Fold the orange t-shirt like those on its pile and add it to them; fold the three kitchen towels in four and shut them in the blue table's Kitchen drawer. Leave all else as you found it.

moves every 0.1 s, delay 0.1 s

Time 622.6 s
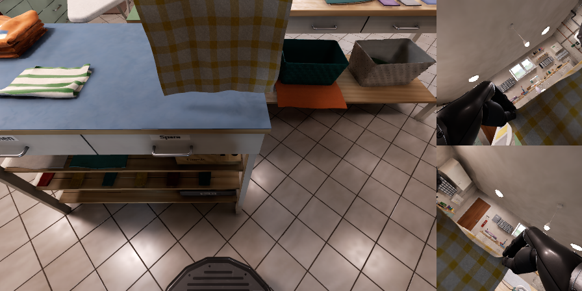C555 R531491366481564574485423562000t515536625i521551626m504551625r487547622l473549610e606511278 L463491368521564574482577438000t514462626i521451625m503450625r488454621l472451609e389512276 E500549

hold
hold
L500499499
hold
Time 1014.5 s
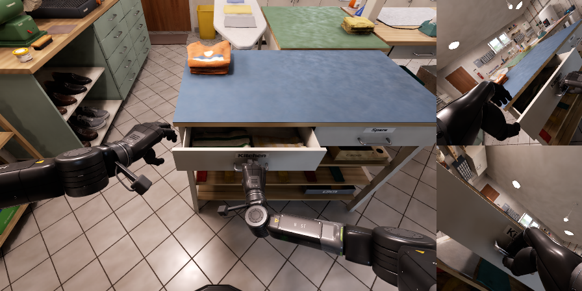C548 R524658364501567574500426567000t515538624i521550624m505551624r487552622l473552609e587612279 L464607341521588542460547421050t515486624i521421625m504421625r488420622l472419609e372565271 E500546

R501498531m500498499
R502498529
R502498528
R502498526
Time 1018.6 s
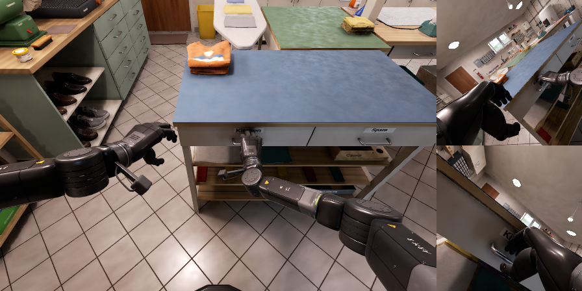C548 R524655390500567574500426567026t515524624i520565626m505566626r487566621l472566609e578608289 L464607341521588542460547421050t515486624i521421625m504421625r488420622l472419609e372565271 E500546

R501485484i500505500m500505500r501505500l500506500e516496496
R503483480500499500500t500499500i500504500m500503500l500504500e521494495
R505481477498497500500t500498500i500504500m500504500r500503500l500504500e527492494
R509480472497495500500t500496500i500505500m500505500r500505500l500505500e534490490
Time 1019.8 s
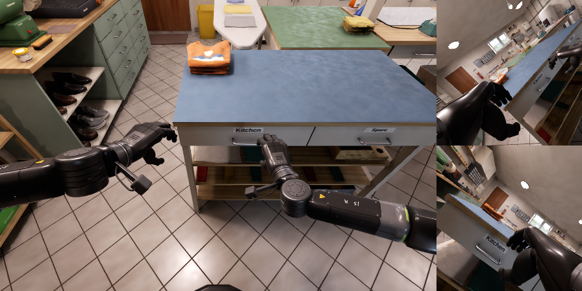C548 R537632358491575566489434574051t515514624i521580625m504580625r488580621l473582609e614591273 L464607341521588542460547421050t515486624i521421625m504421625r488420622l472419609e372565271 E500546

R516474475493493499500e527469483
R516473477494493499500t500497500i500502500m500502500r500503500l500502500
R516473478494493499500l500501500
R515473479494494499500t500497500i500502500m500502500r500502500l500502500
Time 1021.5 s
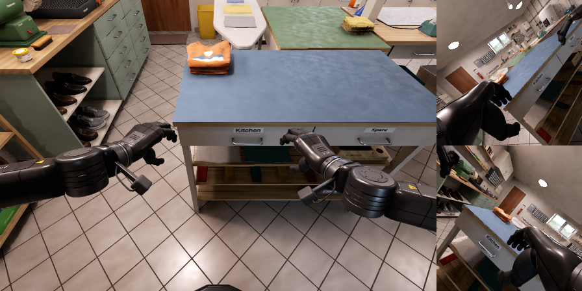C548 R548612341484585550474447581059t515509624i521584625m504584625r487584621l473587609e630570259 L464607341521588542460547421050t515486624i521421625m504421625r488420622l472419609e371565271 E500546

hold
hold
hold
hold
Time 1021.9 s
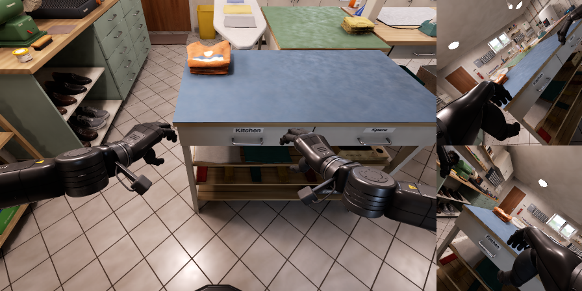C548 R548612341484585550474447581059t515509624i521584625m504584625r487584621l473587609e630570259 L464607341521588542460547421050t515486624i521421625m504421625r488420622l472419609e371565271 E500546

hold
hold
hold
hold
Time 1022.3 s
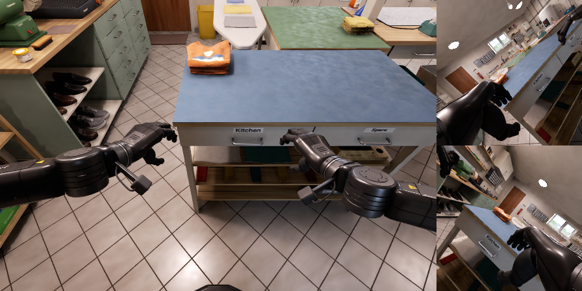C548 R548612341484585550474447581059t515509624i521584625m504584625r487584621l473587609e630570259 L464607341521588542460547421050t515486624i521421625m504421625r488420622l472419609e371565271 E500546

done
